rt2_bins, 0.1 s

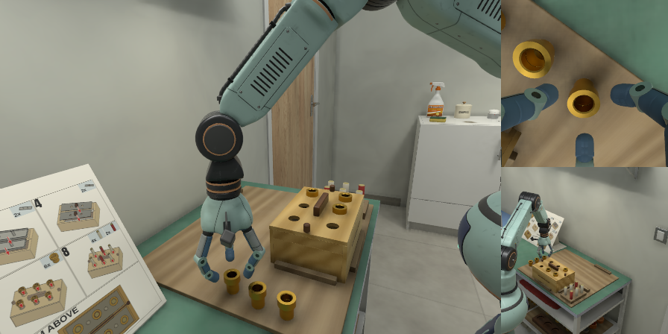R 389 429 67, 0 0 -100, 93 37 0, 53, tips 0 -34 147, 30 17 146, -30 18 146. Base. Camera 42 701 399, 68 -66 -30, -71 -71 -5

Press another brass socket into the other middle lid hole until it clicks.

0 128 128 128 128 128 128 160 128 128 128 128 128 128 128 128 128 128 128 128
